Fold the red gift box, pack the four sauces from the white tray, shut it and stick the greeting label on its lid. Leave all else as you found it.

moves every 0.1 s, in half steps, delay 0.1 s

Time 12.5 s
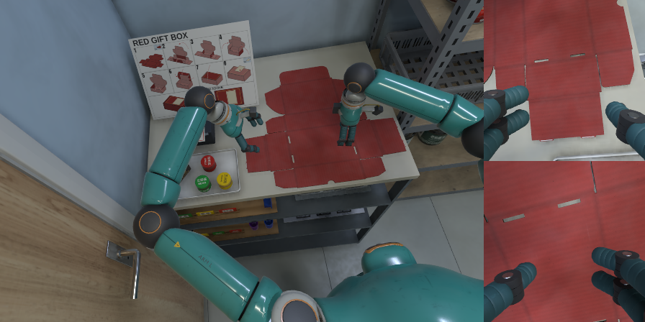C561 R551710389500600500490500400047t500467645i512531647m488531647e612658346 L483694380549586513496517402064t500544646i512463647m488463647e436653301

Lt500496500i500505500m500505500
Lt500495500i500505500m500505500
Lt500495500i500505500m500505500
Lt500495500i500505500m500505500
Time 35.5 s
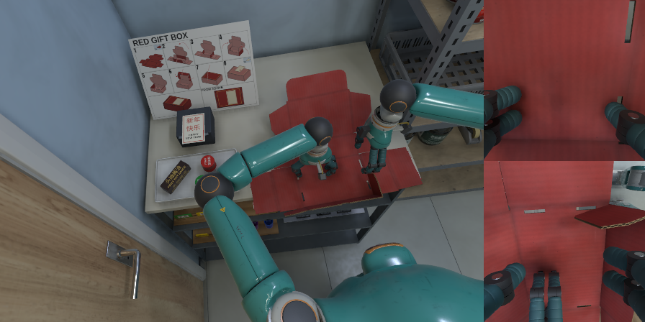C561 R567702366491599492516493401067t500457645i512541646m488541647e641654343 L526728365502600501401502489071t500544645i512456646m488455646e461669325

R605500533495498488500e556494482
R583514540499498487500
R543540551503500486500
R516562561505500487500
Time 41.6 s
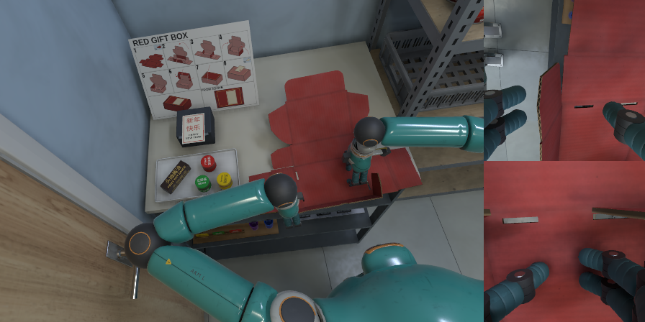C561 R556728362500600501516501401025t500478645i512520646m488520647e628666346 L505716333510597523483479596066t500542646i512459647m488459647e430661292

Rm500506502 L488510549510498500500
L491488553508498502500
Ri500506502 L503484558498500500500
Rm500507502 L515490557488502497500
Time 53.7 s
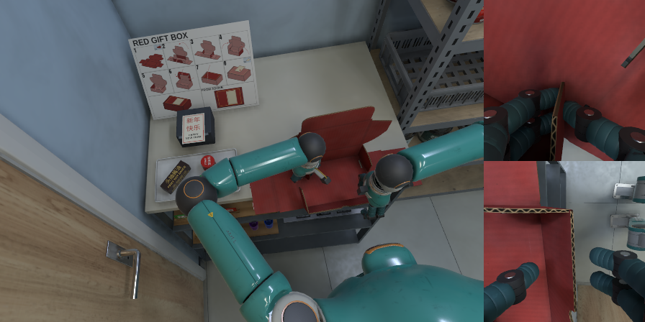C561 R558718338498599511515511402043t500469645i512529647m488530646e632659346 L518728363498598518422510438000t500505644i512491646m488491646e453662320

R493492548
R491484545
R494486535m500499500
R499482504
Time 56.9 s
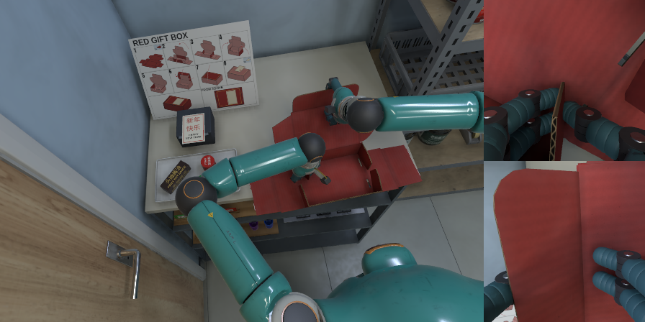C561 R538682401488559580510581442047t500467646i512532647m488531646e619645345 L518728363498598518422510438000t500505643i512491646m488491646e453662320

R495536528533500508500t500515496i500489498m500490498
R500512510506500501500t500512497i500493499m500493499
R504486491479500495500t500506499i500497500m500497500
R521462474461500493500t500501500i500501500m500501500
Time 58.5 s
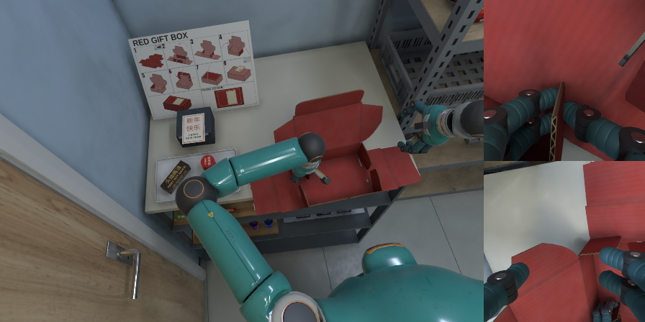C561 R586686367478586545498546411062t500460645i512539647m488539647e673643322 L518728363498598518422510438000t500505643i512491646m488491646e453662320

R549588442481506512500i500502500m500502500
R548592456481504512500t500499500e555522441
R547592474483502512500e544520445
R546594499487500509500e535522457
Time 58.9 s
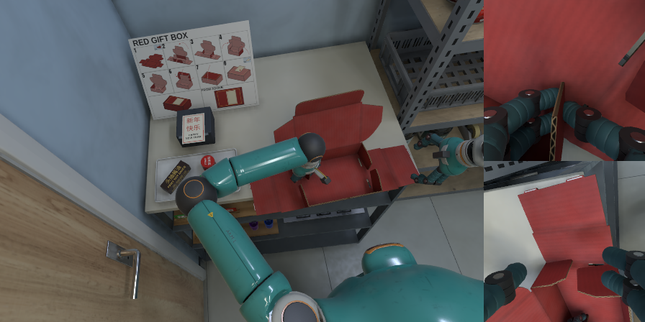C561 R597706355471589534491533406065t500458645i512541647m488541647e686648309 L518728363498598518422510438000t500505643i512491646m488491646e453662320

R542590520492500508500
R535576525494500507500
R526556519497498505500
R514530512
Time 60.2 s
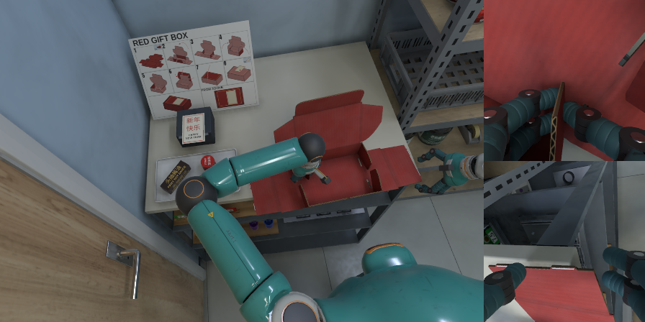C561 R609731364465583543490542410066t500458645i512541647m488541647e690657305 L518728363498598518422510438000t500505643i512491646m488492646e453662320

R507454512499512529500
R507438506487512538500
R498436501480514542500
R482440500470516540500m500498499
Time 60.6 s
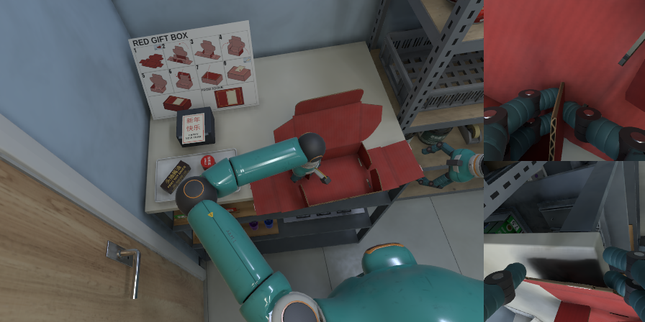C561 R609721365451576543473534410067t500458645i512541647m488543647e693651296 L518727363498598518422510438000t500505643i512491646m488491646e453662320

R468444496463516536500m500500499
R456452494458518531500m500497500
R449460492455520526500t500501500i500498500m500497500
R443468490452520519500t500504500i500497500
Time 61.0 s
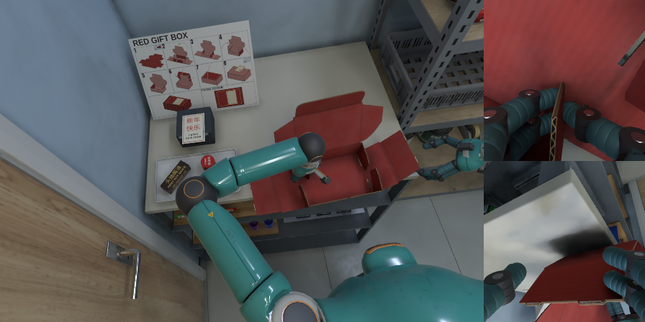C561 R602709363437571530456499410066t500458645i512541647m488541646e692650298 L518728363498598518422510438000t500505643i512491646m488491646e453662320

R441478488452520513500t500509499i500493499m500494499
R437484489452522505500t500516498i500488499m500489499e468500558
R434490490451524497500t500515498i500488499m500489499
R432496490451528490500t500496501i500502501m500502501
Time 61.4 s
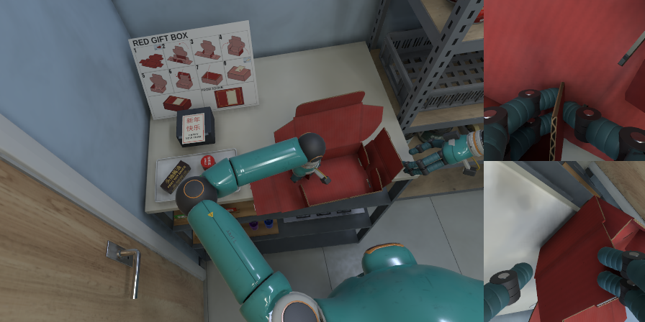C561 R588704360434574515443465426045t500470644i512532646m488532645e685651311 L518728363498598518422510438000t500505643i512491646m488491646e453662320

R438504491452532486500i500506501
R456508494458540488500i500507501m500510502
R477508494464550489500i500503500
R489510493467554490500t500497500i500503500m500507501e480478514
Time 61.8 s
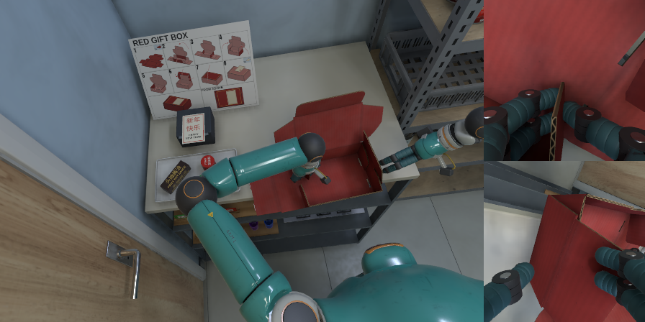C561 R577704358443582505424449459055t500464646i512535647m488536647e676649322 L518728363498598518422510438000t500505643i512491646m488491646e453662320

R493510494471556491500t500496500i500504500m500508500
R492510492474558490500
R491510486476560490500t500496500i500507500m500506499
R491510479480560491500i500509501m500501500
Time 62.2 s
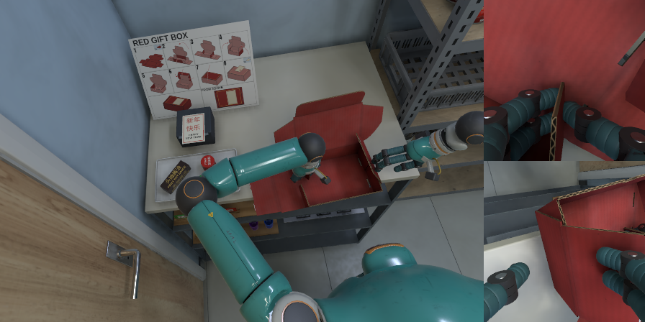C561 R575706356451587509413451506062t500460646i512535646m488543647e672644324 L518728363498598518422510438000t500505643i512491646m488491646e453662320

R490510475481560491500t500496500i500511500
R486508472484562490500i500511500m500499500
R486508472484562490500t500499500i500510500m500498500e462476522
R481508477488562497500e462480522
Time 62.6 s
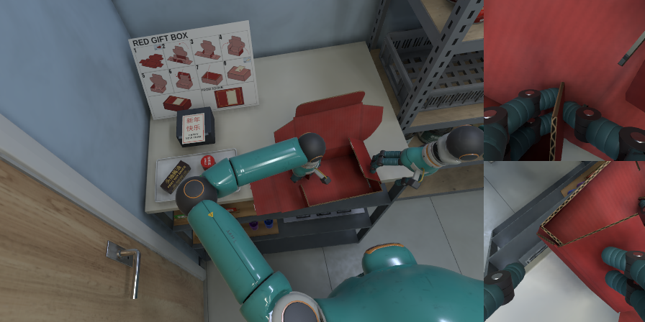C561 R573707350463591517424460551070t500456646i512542646m488544647e666640327 L518728363498598518422510438000t500505643i512491646m488491646e453662320

R478510482493564502500t500503500i500500501m500496500e461488524
R473512485496562507500t500506500i500495501e459494527
R470512489500562510500t500513499i500488500m500491499
R469514491503560513500t500520496i500483498m500485498
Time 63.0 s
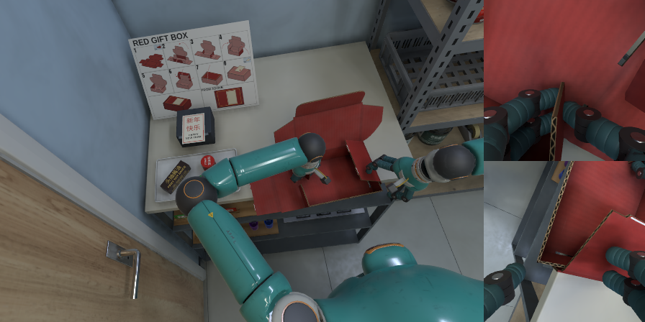C561 R569709346471591529457460581063t500460646i512541646m488540647e657638333 L518728363498598518422510438000t500505643i512491646m488491646e453662320

R472514495508552516500t500521495i500481497m500483497
R481514502514530518500t500496501i500498501m500500501
R490514508517510514500t500491503i500499501m500503501
R492512515512502511500t500487505i500502502
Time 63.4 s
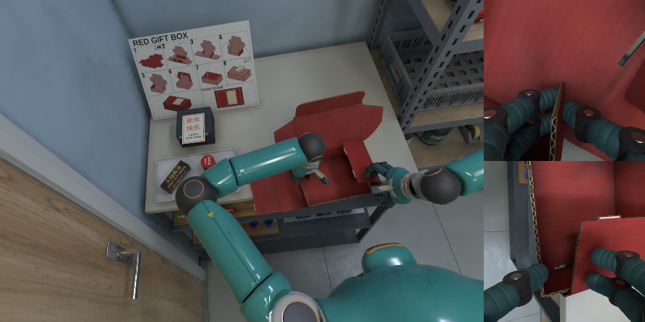C561 R564710345471584546489450586035t500478642i512530646m488529646e651641337 L518728363498598518422510438000t500505643i512491646m488491646e453662320

R494514517506498508500t500491504i500497500m500499500
R493516521501498506500t500498502i500498500m500497500
R496506516498498508500t500508498i500496499m500495499
R500504510m500496500
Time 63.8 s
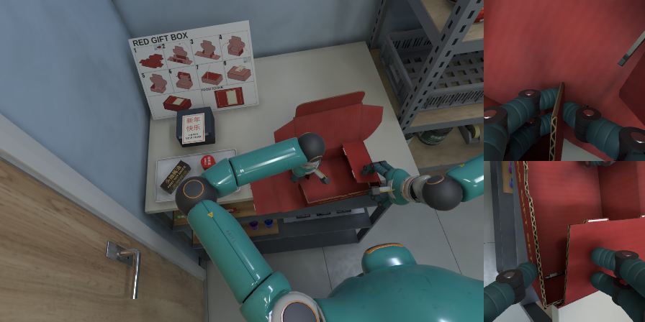C561 R563711348466581548492446584043t500470646i512530646m488529646e654645337 L518728363498598518422510438000t500505643i512491646m488491646e453662320

Rt500506499
R499504504
hold
Rt500501500m500499500
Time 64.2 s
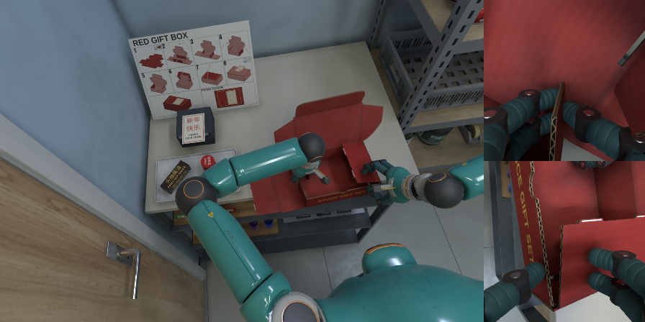C561 R563711348464580549492446584036t500475645i512528646m488528646e654645337 L518728363498598518422510438000t500505643i512491646m488491646e453662320

R499506504494498501500
R499512504475494502500t500502499m500498500
R501518506456488504500
R504520507451478500500t500503499i500498500m500496500
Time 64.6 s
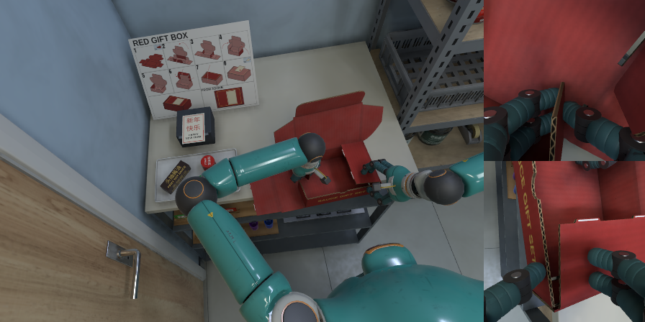C561 R563712348462584538490455589035t500476644i512528646m488529646e658644334 L518728363498598518422510438000t500505643i512491646m488491646e453662320

R508520508455466498500t500502500
R511518505473456492500t500500501
R514514503491448487500t500494501i500503501m500500501
R514510501501446486500t500491501i500505501m500502501e492502506
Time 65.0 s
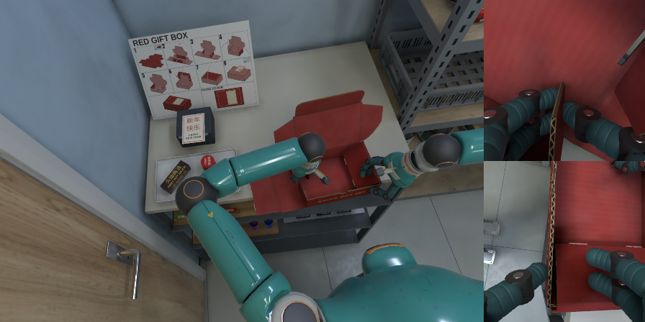C561 R565714349460591507464478591033t500477644i512526646m488528646e660645334 L518728363498598518422510438000t500505643i512491646m488491646e453662320

R516508502505446487500t500492501m500502501e490498506
R516508504507444487500t500492500i500505500m500505500
R513508507509442488500t500496500m500504500
R506508518512442495500
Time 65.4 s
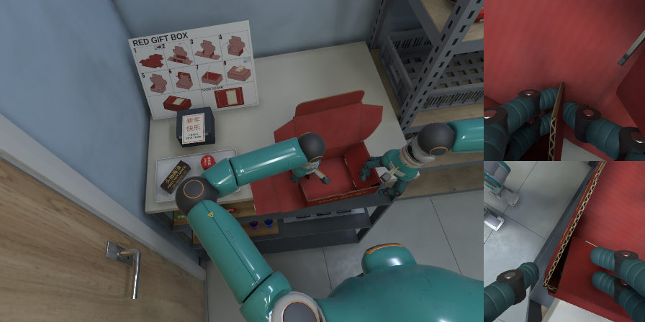C561 R568716349470595497425479563050t500466645i512532646m488534646e657646335 L518728363498598518422510438000t500505643i512491646m488491646e453662320

R501508531514444501500t500501500i500499500
R497508538515446506500t500505500i500496500m500496500
R494506542515450508500t500506499i500495499m500494499e492512506
R492506541515452508500
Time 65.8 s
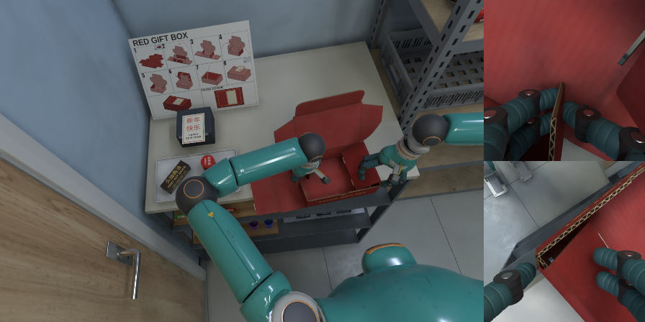C561 R568717355469595495408472529047t500469645i512531646m488534646e656649337 L518728363498598518422510438000t500505643i512491646m488491646e453662320

R492506541515450506500m500496500
R492508541514452501500t500498501i500501501m500498501
R489510536514456493500t500498501m500501501
R488516524512472474500t500503500i500498500m500497500
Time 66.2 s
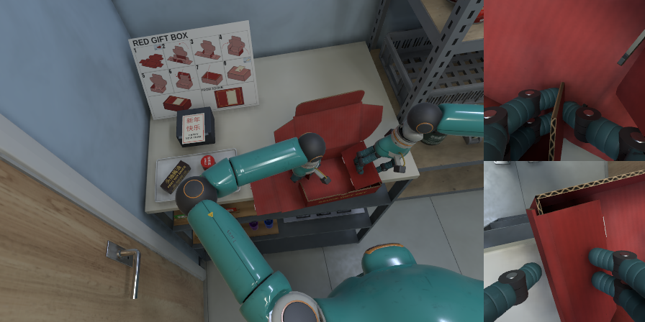C561 R566718363469595494405469491042t500471645i512529646m488531646e651653339 L518728363498598518422510438000t500505643i512491646m488491646e453662320

R487520509510490457500t500505499i500496499
R493520502509498463500t500505499i500495499m500496499
R500520502506500477500t500504500i500496500m500496500e457486508
R505518503503502486500t500503500i500496500m500497500
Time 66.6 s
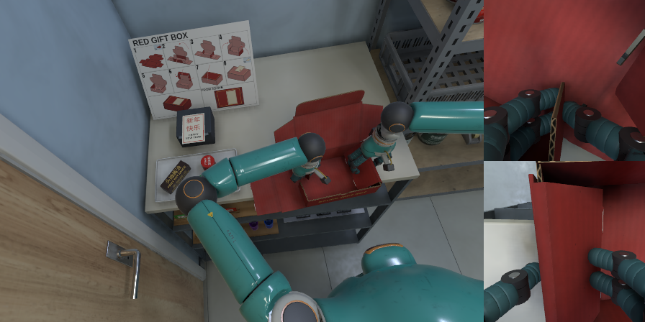C561 R565721365494600499402494481036t500475644i512527645m488528646e637649343 L518728363498598518422510438000t500505643i512491646m488491646e453662320

R507512504502502492500t500503500i500496500m500497500
R505512503t500503500i500496500m500497500
R505510503500500498500i500496500m500497500
R507506504t500502500i500496500m500497500
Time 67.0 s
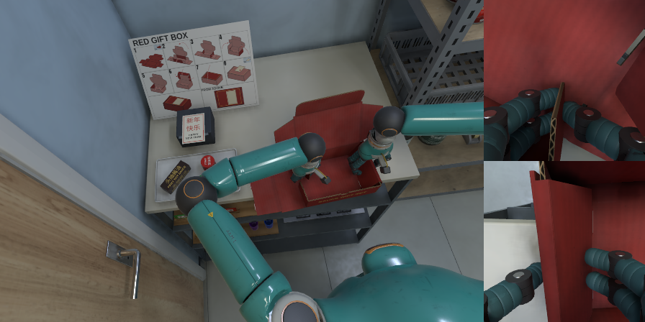C561 R566723365499600500402499482029t500478644i512524646m488525646e636649344 L518728363498598518422510438000t500505643i512491646m488491646e453662320

R509502504t500502500i500496500m500497500
R509498504499500504500t500503499i500495499m500496499
R505496503497500512500t500504499i500494499m500495499
R503494503496500518500t500505499i500493499m500494499
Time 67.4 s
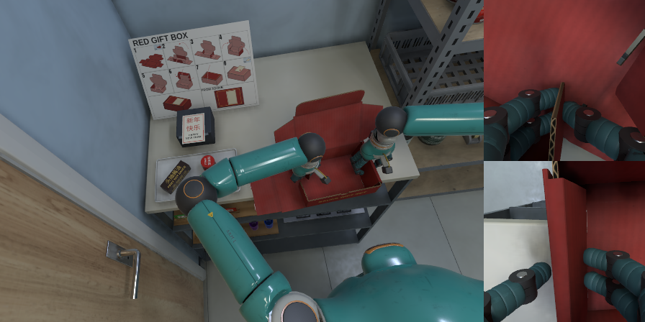C561 R568723366497600500402497482025t500481644i512523646m488524646e640650343 L518728363498598518422510438000t500505643i512491646m488491646e453662320

R503492503495500519500t500505499i500493499m500494499
R503492503495500519500t500505499i500492499m500494499
R501492502496500516500t500505499i500491498m500493499
R501494504498500510500t500505498i500490497m500492498
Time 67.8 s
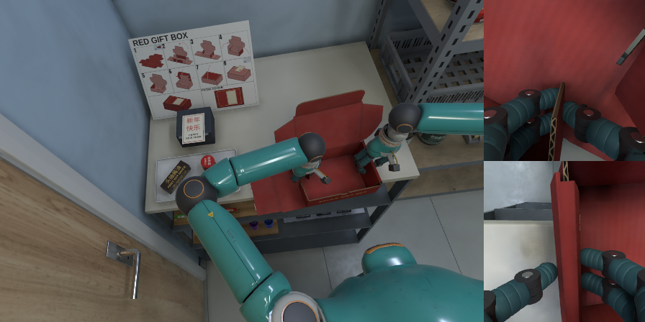C561 R568722366484599497403483482016t500487643i512519646m488520646e647652341 L518728363498598518422510438000t500505643i512491646m488491646e453662320

R501496504499500506500t500506498i500490497m500492498
R500498502499500504500t500508497m500493498
Rt500509497i500492498m500493498
Rt500509497i500492498m500493498
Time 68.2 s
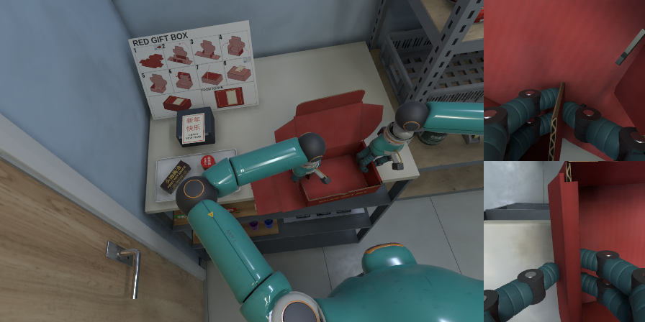C561 R569721366480598496404480482009t500489643i512515645m488515645e648652340 L518728363498598518422510438000t500505643i512491646m488491646e453662320

Rt500510496i500490497m500492498
Rt500511495i500489496m500491497
Rt500513495i500489496m500491497
Rt500514494i500488496m500490497
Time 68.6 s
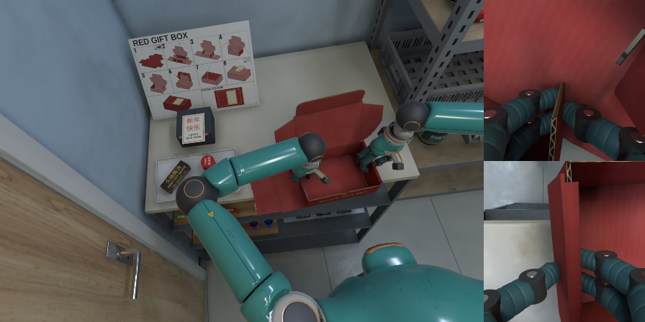C561 R569721366480598496404479482008t500489643i512514646m488514645e648652340 L518728363498598518422510438000t500505643i512491646m488491646e453662320

Rt500515493m500490496
Rt500516492i500487495m500488496
Ri500486494m500488495
Rt500518491i500485494m500487495
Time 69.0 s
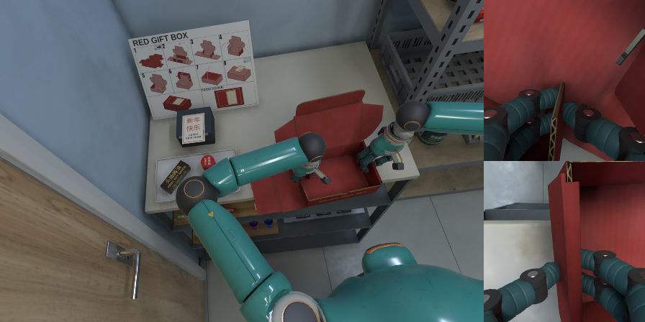C561 R569721366480598496404479482006t500490643i512513646m488513646e648652340 L518728363498598518422510438000t500505643i512491646m488491646e453662320

hold
Rt500519490m500487495
hold
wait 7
R497504503 L494518499
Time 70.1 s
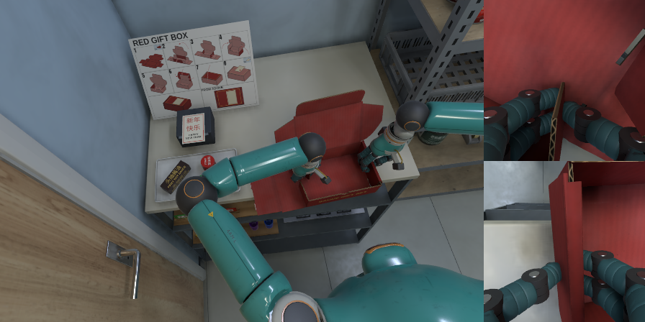C561 R569721366480598496404480482004t500491643i512511646m488512645e649652340 L518728363498598518422510438000t500505643i512491646m488491646e453662320

R497508503 L495510497t500486493i500514494m500513494
R496508501 L497508497t500495498i500505498m500505498
L498504500t500501500i500499500m500499500
L498502500t500502500i500498500m500499500
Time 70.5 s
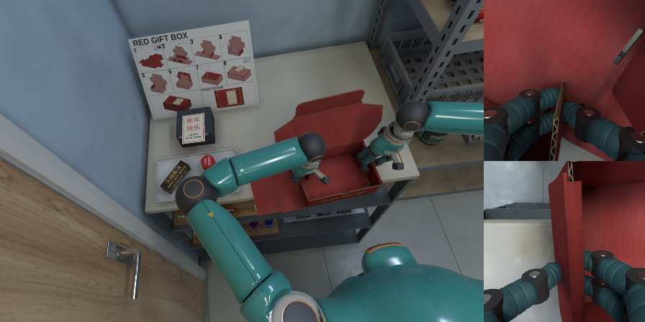C561 R569722366480598497404479482004t500491643i512511646m488512645e649652340 L518727363498599517422509438000t500505644i512490646m488490646e453662320

L500496498t500500499i500500499m500501500
L502466492t500500499i500499500m500500499
L504434484500498500500t500506500i500494500m500495500
L509422481499490494500t500519501i500485500m500484499
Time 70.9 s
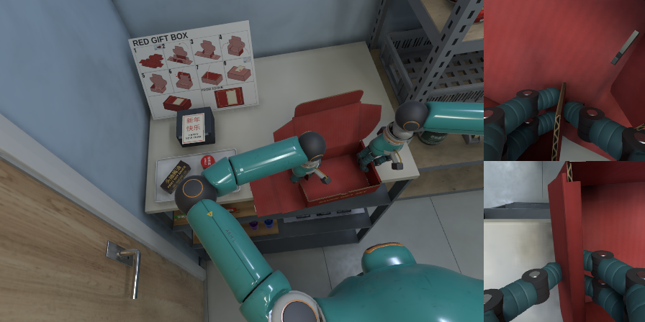C561 R568721366479598497404479482004t500491643i512511646m488512645e648652341 L518722361498599516422509438002t500508643i512489646m488489646e452658319

L514430483495480485500t500528501i500479500m500477500
L521448489492468473500t500529502i500476501m500475501
L527466492492458465500t500524501i500477501m500477501
L528478494491454461500i500484500m500485500e476502480
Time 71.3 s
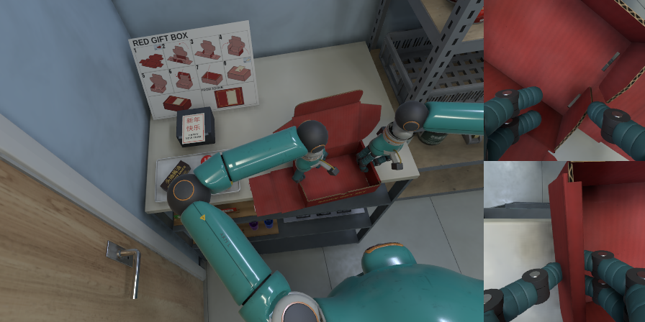C561 R568722366479598497404479482004t500491643i512512646m488512645e648652340 L522708358510599514438517424054t500537645i512466647m488465647e449655316

L530480497489456458500
L531484499488460456500
L533490502487464452500
L535498506485472449500
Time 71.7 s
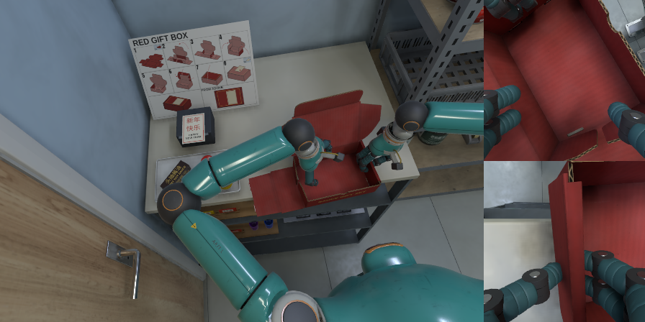C561 R568722366479598497404479482004t500491643i512512646m488512645e648652341 L530704357537592514473525407076t500547646i512454647m488454647e443658311

L536504511484478445500
L536508513485482443500
L536508511485482443500
L538508511487484443500
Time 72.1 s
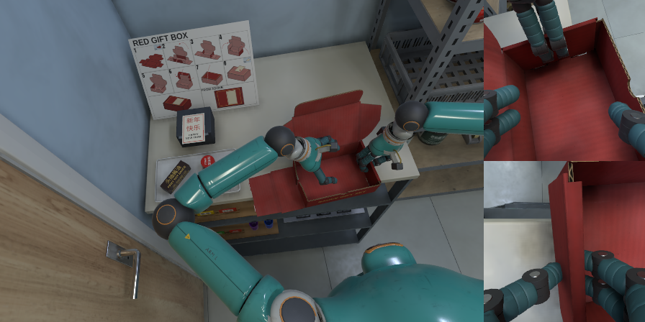C561 R568722366479598497404479482004t500491643i512512646m488512645e648653341 L540704359573568513501517402076t500547646i512454647m488454647e439670306

L540510512487484443500
L540510512485482443500e503586480
L542510512486484445500e514590483
L556512515493490461500
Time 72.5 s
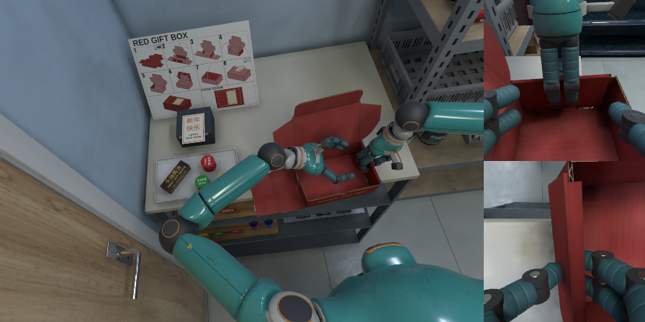C561 R568722366479598497404479482003t500491643i512512646m488512645e648653341 L548705361591538517517504401076t500547646i512454647m488454647e440689302

L572512517499496479500
L576510516
L569510512500500498500
R502510499 L547514509
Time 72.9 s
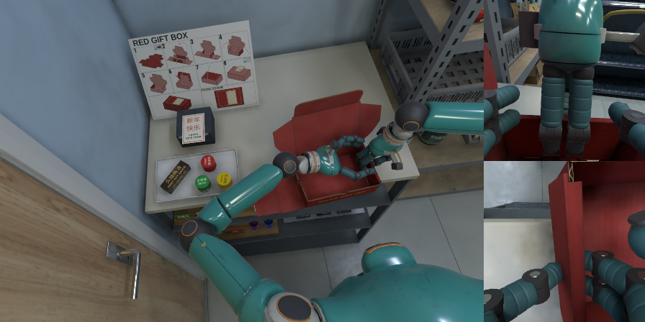C561 R568722366479598497404479482004t500491643i512512646m488512645e648652341 L564707365595525519520500402076t500547646i512454647m488454647e450696310

R502512499 L525522506
R502516499 L510526502
R502520500 L504528501
R502522499 L500526502
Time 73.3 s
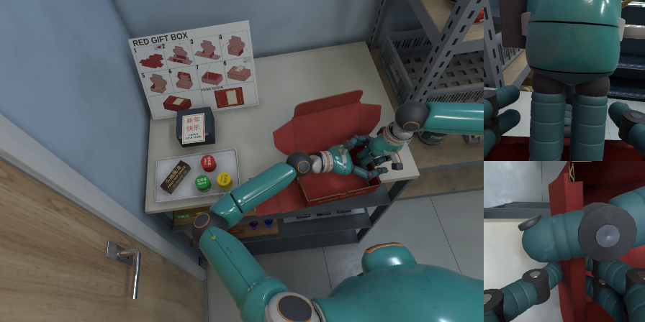C561 R568722366479598497404479482003t500492642i512512646m488512645e648653340 L569711366595524519520501402076t500547646i512454647m488453647e453699311

R502526499 L498530501
L498530501
Rt500515493i500483493m500485494
hold
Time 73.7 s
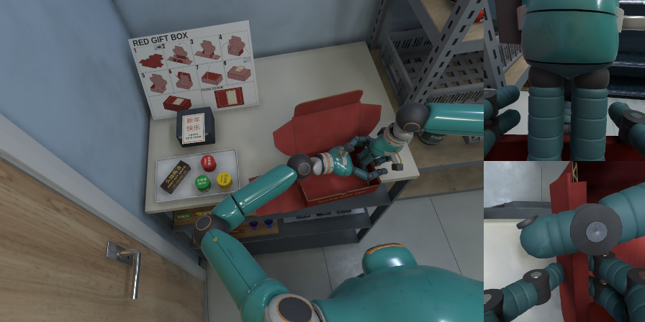C561 R568722366479598497404479482003t500493641i512513646m488513646e649653340 L570712366595524520520505402076t500547646i512454647m488454646e453700310

R500522500
hold
L496530501
L496532501
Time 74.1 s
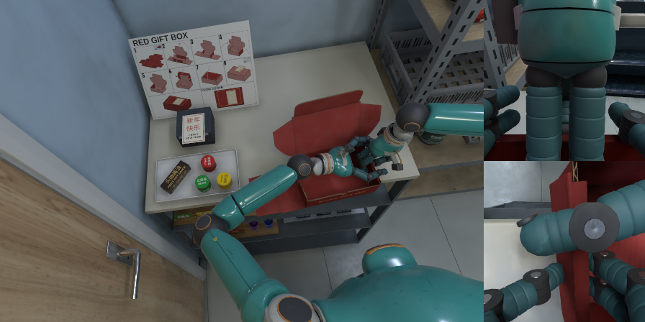C561 R568722366479598497404479482003t500493641i512513646m488513646e649653341 L570712366595524521520506402076t500547646i512454647m488453646e453700311

Lm500501501
L495532503
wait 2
R500512500498500500500t500511495i500487495m500488495 Lm500501500
R500504502500500500500t500504499i500495499m500496499 L496528501
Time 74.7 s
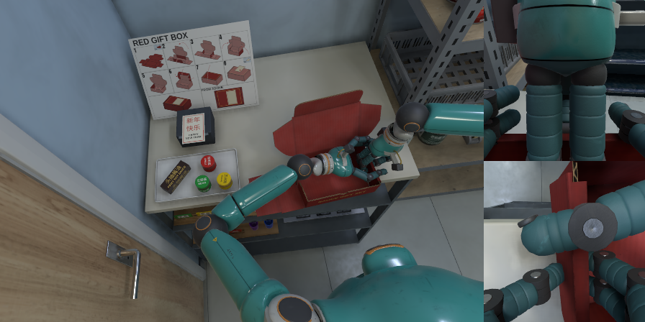C561 R568722366478598497404478482003t500493642i512513646m488513646e649653340 L569712366595524521520507402076t500547646i512454647m488454647e453700311

R501504502t500499500i500501500m500501500 L496510499e498496500
R501502502t500498500i500502500m500502500 L494490499e493484502
R500496502t500497500i500503500m500503500 L478476497e483484492
R500484502500502498500t500496500i500503500m500503500 L457468492492500498500t500496500i500504500m500504500e468480478
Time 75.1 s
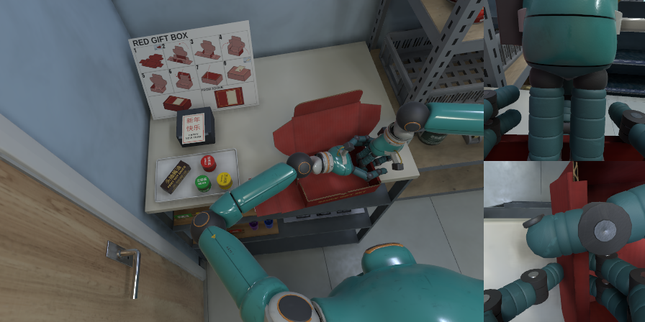C561 R568722367479598497404478482009t500490642i512516646m488516646e649653341 L567709366595525520520502402076t500547646i512454647m488454647e451696311

R499450498499510487500t500491502i500505500m500505500 L422468483493500511500i500505500m500505500
R499428496497524479500t500491502m500504500e463440501 L393476474496502526500t500496500
R498436493488544491500t500492502 L388478469511510540500i500502500m500502500
R500458490475564508500t500495502 L399484466527522552500t500491499i500507499m500507499
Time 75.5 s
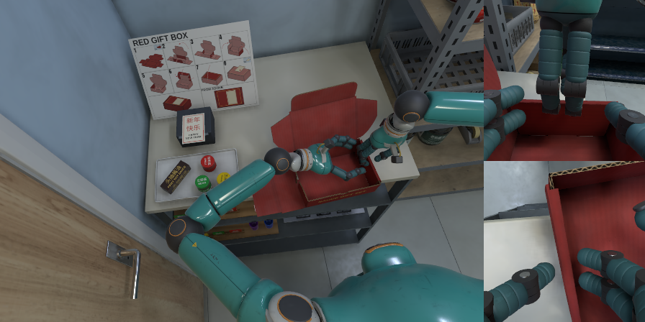C561 R568708365486599497401486501022t500481644i512520646m488521646e645643340 L546703361589541518517507402068t500543646i512458647m488459647e437682302

R504474491470572522500i500501500 L419486468542530557500t500497500i500502500m500502500
R507488489468572529500t500498501 L438492469548536559500t500501500i500499500m500499500
R503496486463570534500e564520474 L442492468550540559500i500497500
R499498487458566537500 L440492469550542557500
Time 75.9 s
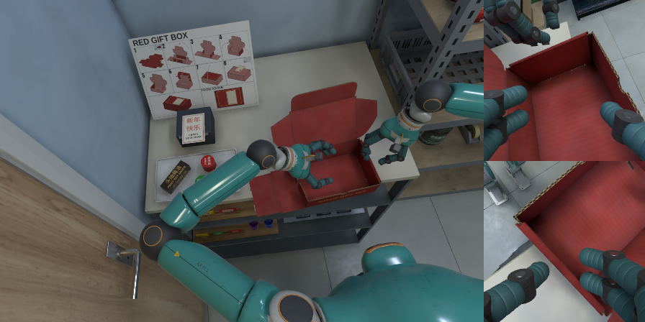C561 R568704363461591487422474557026t500478645i512521647m488521646e657646335 L530700353568571518481541411064t500541645i512460647m488460647e432666296

R495502486453560540500 L441498470547548552500t500501500e489452477
R491506486448552545500 L447504473542558549500
R489508487445544549500 L450506476536564546500
R491514487444538552500 L452508476531568542500
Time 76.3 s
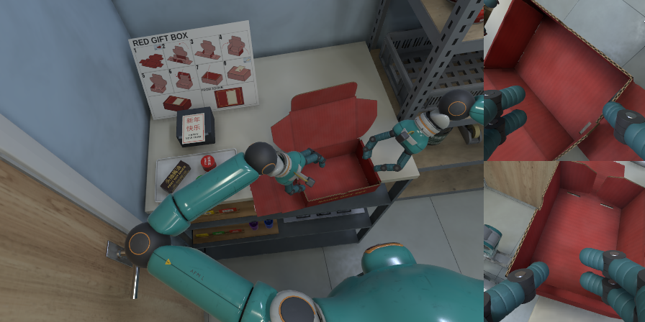C561 R565704360427565480460483590026t500478645i512521647m488521646e669657329 L517700347547586520432549446066t500542645i512459646m488459647e430658292

R490524489449530560500 L455508475531570542500
R494534492458522562500 L455508475529568542500
R499536498476512541500 L455510475529570542500
R500534500e501560486 L453514474529572540500e489480469
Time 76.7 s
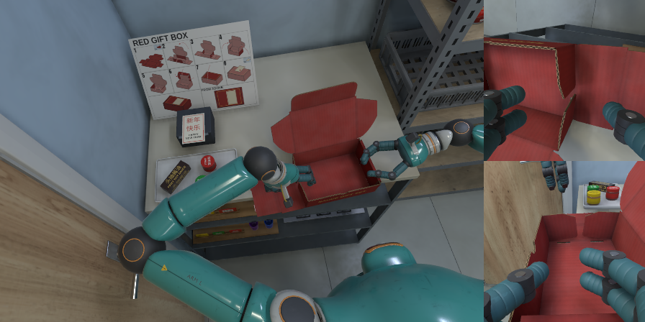C561 R564710358405524481481500598026t500478645i512521647m488521646e676680322 L505702341526594522403525508066t500542645i512459646m488459647e428656288

R498530500e496536493 L451520472530572536500e483478451
R498532500500500500500e495530495 L448528469529574534500e481478434
R500534498m500501501e497528495 L447536471528574529500
R500538498e497528495 L451540474525570526500
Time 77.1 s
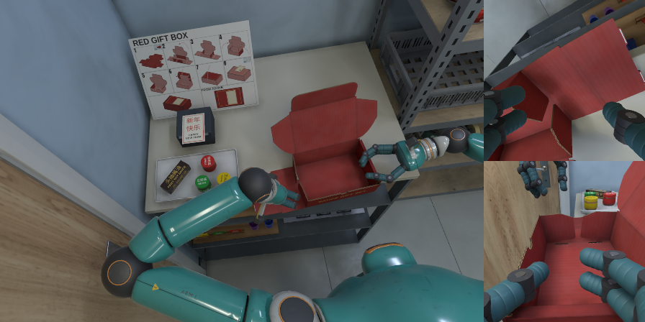C561 R563712358405524482481497598026t500478645i512521647m488520646e675686321 L494707335518594530417498555066t500542645i512459646m488459647e424650274

R502538499 L471526485517546516500
hold
hold
hold
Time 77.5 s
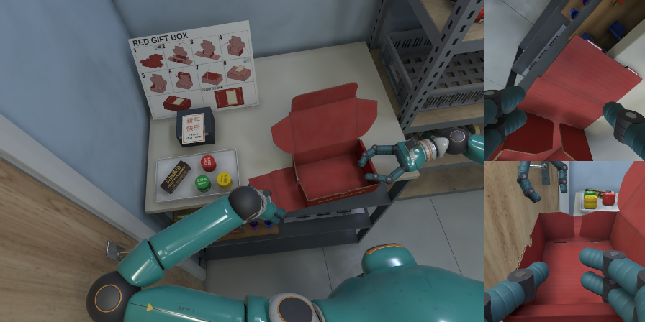C561 R563713358405524482480495598026t500478645i512521647m488522647e675687321 L491711333518593534430488571066t500542645i512459646m488459647e423647267

L499498504
hold
hold
R502538500
R502542500e493530494
